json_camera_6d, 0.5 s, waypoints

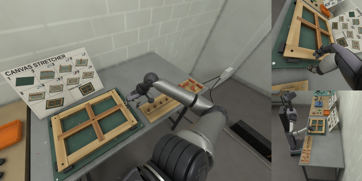R -16 92 610, 6 75 65, -100 1 8, 30, tips 12 18 105, 20 61 105, 5 61 105, -8 34 55. Base. Head -43 48. Camera 587, 0 -67 -74
{"arm": {"position": [-0.016, 0.092, 0.610], "rotation": [-0.051, 0.656, -0.753, -0.997, 0.010, 0.077], "gripper": 0.030, "thumb": [0.012, 0.018, 0.105], "index": [0.020, 0.061, 0.105], "middle": [0.005, 0.061, 0.105], "ring": [-0.008, 0.034, 0.055]}, "base": [0.000, 0.000, 0.000], "head": [-0.754, 0.839]}

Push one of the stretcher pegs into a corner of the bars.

{"arm": {"position": [0.080, 0.091, 0.614], "rotation": [0.054, 0.741, -0.670, -0.999, 0.039, -0.038], "gripper": 0.031, "thumb": [0.012, 0.018, 0.105], "index": [0.020, 0.061, 0.105], "middle": [0.005, 0.061, 0.105], "ring": [-0.009, 0.034, 0.056]}, "base": [0.000, 0.001, -0.001], "head": [-0.751, 0.838]}
